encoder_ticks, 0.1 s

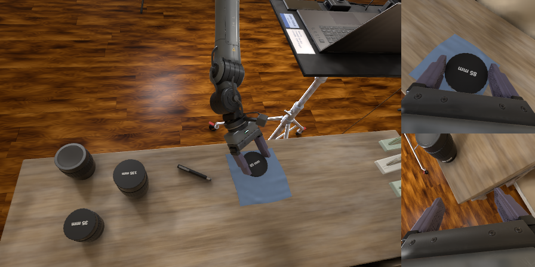R joints 57 39 -73 74 -60 7 -132, 544 -150 974, 4 57 -82, 93 -32 -17, 94. L joints 23 56 -53 71 4 -36 -93, 589 577 927, 68 44 -58, 55 -84 0, 79. Torso joints 586. Camera 813 312 1515, -49 16 -86, 14 98 10
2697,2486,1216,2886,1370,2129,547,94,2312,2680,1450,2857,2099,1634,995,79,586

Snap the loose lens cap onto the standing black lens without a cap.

2697,2487,1216,2887,1371,2128,547,94,2306,2686,1445,2880,2105,1628,992,69,586
